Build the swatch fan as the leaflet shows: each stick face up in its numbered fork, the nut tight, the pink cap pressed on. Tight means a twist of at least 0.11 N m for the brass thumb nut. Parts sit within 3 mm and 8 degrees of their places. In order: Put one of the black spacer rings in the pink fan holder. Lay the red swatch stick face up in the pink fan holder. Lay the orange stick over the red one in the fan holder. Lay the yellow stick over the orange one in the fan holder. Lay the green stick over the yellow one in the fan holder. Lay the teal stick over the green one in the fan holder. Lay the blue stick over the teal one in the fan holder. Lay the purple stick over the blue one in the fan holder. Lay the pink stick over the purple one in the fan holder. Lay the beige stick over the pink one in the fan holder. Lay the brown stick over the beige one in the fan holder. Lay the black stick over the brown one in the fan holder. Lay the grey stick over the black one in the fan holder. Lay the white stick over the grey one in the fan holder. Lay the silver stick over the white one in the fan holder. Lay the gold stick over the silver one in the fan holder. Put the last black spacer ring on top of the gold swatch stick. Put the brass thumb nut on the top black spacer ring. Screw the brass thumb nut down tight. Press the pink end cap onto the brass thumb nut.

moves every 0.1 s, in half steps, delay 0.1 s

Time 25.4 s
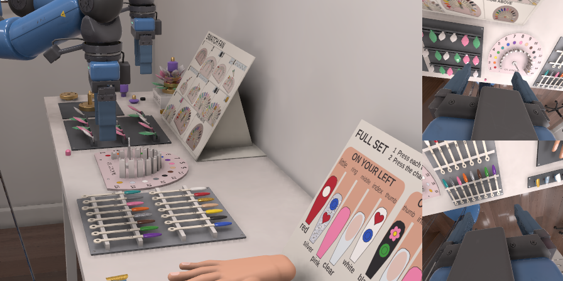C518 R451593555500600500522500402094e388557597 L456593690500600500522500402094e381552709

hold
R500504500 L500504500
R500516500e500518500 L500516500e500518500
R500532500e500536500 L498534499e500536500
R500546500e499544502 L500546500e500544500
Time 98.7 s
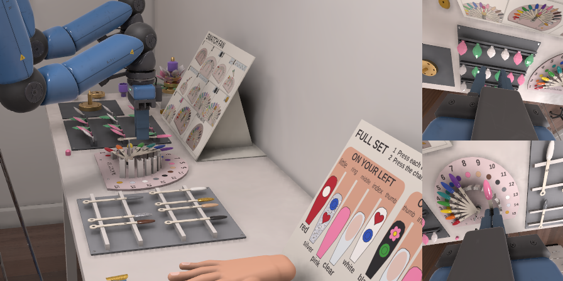C518 R461625650500600499527499404007e409579593 L445617740501600500527499404031e384580693

R510508546
R504506521
hold
R499500502
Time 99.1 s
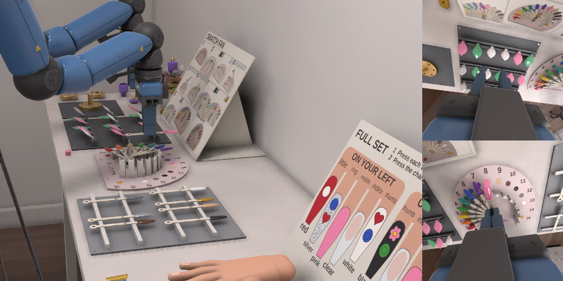C518 R462627659500600500527500404007e412577598 L445617740501600500527499404031e384580693

hold
hold
R500504500
R500508500
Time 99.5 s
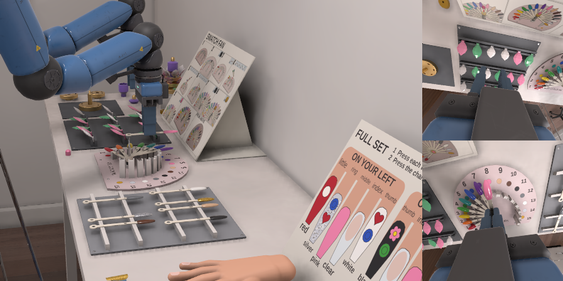C518 R462627659501600500527500404007e412577598 L445617740501600500527499404031e384580693

R498518499
R498528499
R500534500
R500534500
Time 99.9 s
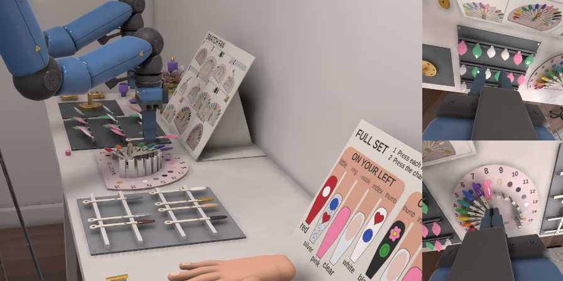C518 R462632659500600500527500404007e412578598 L445617740501600500527499404031e384580693

R500532500
R500528500
R500518500
R500510500500500500513
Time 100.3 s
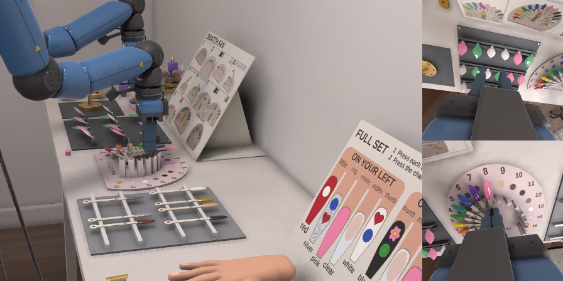C518 R462638659500600500527499404007e411578598 L445617740501600500527499404031e384580693

hold
hold
hold
hold
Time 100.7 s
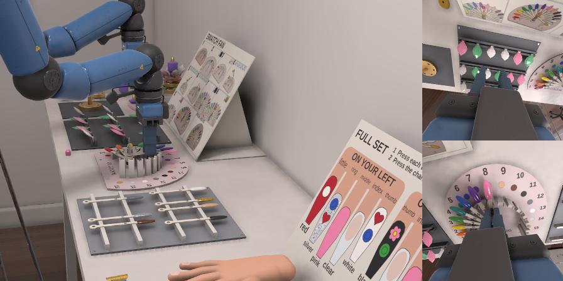C518 R462639659500600500527499404020e412578598 L445617740501600500527499404031e384580693

hold
hold
hold
R498486499
R500470500
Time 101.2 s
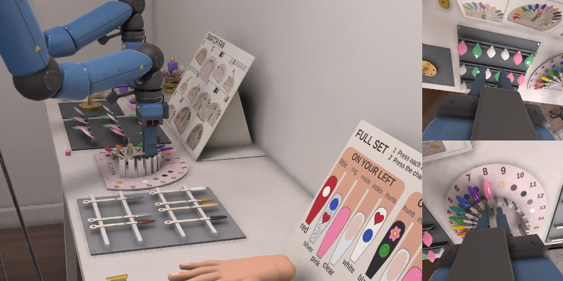C518 R462638659500600499527499404020e411578598 L445617740501600500527499404031e384580693

R500450500
R501436496
R506450482
R513472464
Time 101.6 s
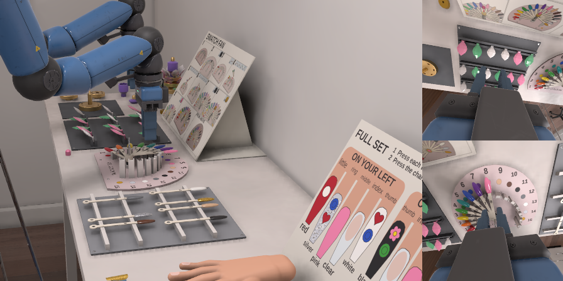C518 R463627657501600500527500404020e412578597 L445617740501600500527499404031e384580693

R523488429
R532496401
R538500384
R540500381
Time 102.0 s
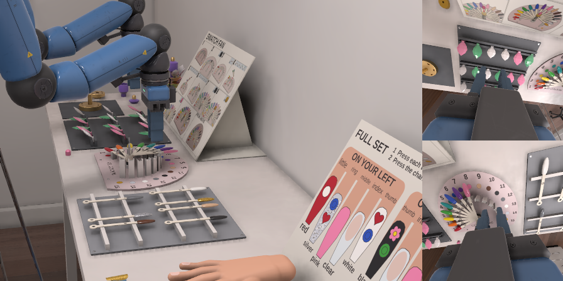C518 R470625638500600500527500404020e409581587 L445617740501600499527499404031e384580693

R540502379500500500500
R540502379
R540506379
R540514381
